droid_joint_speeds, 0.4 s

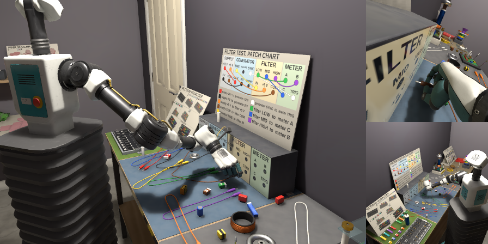R joints -18 55 78 11 -85 142, 207 -726 37, 10 -34 -94, -70 -69 18, 1, tips 17 35 106, 20 56 108, 6 45 62, -10 44 55, -22 42 50. Torso joints 446. Base. Camera -836 -903 637, 88 35 -32, 36 -93 -3

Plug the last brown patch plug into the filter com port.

[0.01, -0.01, 0.00, -0.01, -0.01, -0.01, 1.00, 0.000, 0.000, 0.000, 0.000, 0.000, 0.000, 0.000, 0.000, 0.000, 0.000, 0.000, 0.000, 0.000, 0.000, 0.000, 0.000, 0.000, 0.000, 0.000]
